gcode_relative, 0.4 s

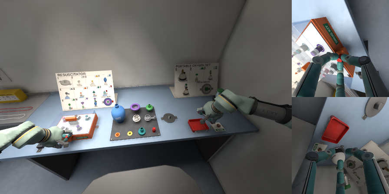R 474 -418 146, 46 -21 -86, 89 8 45, 31, tips 0 -24 147, 20 12 146, -20 12 147. L 474 401 65, 46 0 -89, -89 1 -46, 9, tips 0 10 144, 12 -7 145, -12 -7 145. Base. Camera 106 -12 619, 77 -10 -63, -12 -99 0

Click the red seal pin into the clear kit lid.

T1 G91 G1 X0.4 Y-0.1 Z-0.2 A0.0 B0.0 C0.0 S31.2
T2 G91 G1 X1.0 Y0.0 Z2.1 A0.0 B0.0 C0.0 S24.1
